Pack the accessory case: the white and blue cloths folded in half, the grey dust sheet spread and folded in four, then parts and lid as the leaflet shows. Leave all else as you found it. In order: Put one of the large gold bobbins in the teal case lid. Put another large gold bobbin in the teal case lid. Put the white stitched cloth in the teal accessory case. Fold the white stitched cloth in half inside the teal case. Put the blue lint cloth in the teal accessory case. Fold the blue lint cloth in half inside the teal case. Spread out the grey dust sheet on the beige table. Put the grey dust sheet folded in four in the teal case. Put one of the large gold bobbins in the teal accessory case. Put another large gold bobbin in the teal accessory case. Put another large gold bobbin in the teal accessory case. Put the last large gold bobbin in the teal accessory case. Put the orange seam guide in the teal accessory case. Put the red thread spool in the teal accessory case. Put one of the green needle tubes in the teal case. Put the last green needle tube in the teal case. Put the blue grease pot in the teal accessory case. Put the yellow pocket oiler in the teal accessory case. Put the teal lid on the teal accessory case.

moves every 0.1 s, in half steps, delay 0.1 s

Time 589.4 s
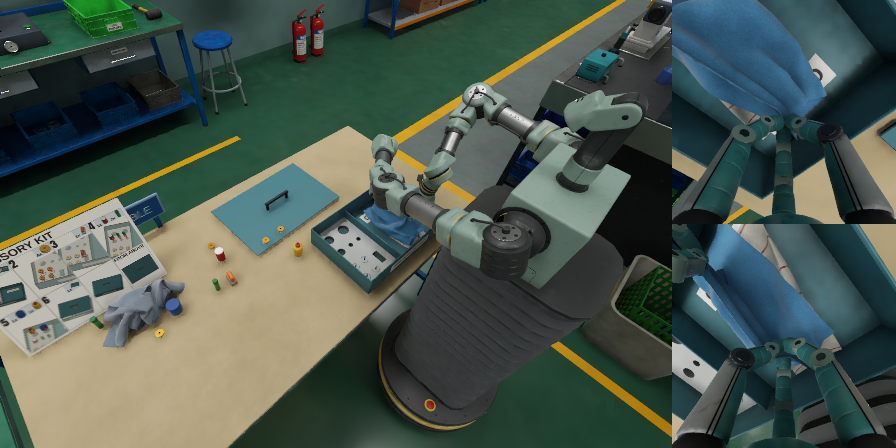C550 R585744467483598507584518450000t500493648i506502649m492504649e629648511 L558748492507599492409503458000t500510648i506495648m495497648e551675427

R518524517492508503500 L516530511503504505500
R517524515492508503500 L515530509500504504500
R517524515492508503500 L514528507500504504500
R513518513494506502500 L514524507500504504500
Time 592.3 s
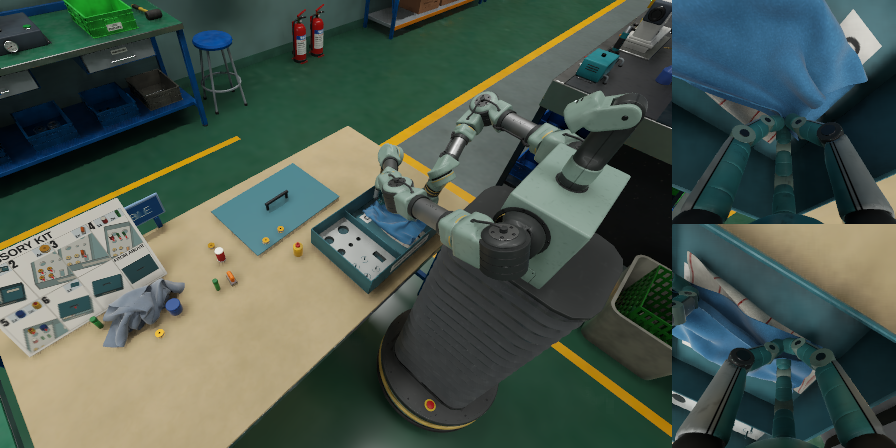C550 R592753474485599507565515425000t500493648i506502649m492504649e639658516 L564758498506600499408505460000t500510648i506495648m495497648e559681430

R507500503502520496500e496502498 L506498501508498497500
R507500503502518496500t500515492 L504500500
R504500500501514497500 L504498500
L503498498502500499500
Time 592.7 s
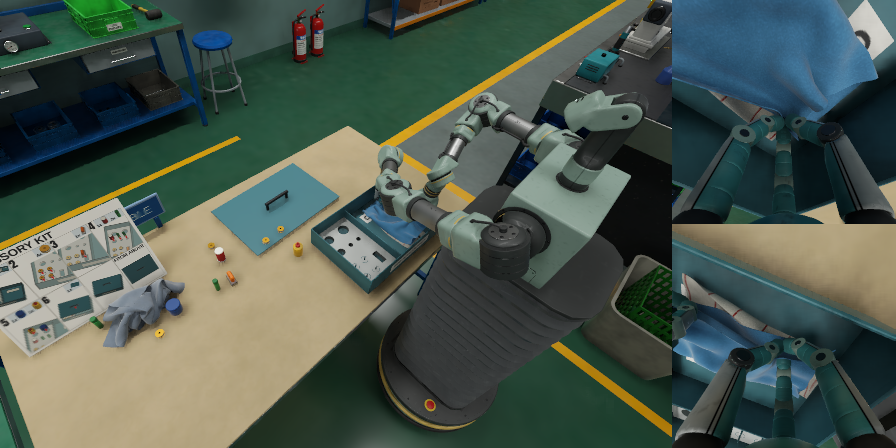C550 R594753475489599510556514418000t500493648i506502649m492504649e638658515 L565759499508600503409508459000t500510648i506495648m495497648e558682428

L503496498502500499500
R502496499
hold
hold
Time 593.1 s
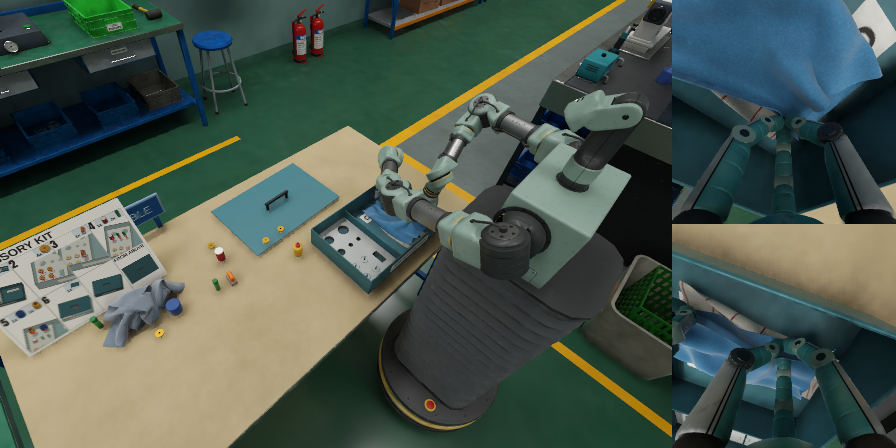C550 R594753475490599510553514416000t500493648i506502649m492504649e638659515 L566759499508600504409509459000t500510648i506495648m495497648e558683428

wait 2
Ri481491488 L500498496m516510489
Rt500508494i488495491m513492491 Lt500490494i490507492m510506492
Rt500496498i501502497m501500496 Lt500501497i502500497m497499497
Rt500488499i510508498m492505498 Lt500509499i511495499m489494499
Rt500487500i512509500m491506499 Lt500510500i512495500m487493500
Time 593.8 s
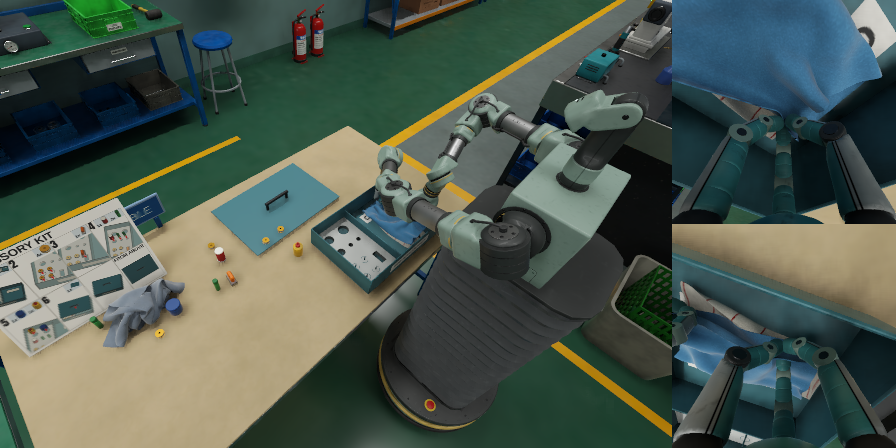C550 R594753475490599510553514416002t500491646i507502646m491505647e639659515 L566759499508600504409509459003t500511647i507495646m493496646e558683428

Ri511508500m491506500 Lt500508500
Rt500497500i505503500m496503500 Lt500503500m495497500
Ri501501500m499501500 Li501499500m499500500
hold
L502496496
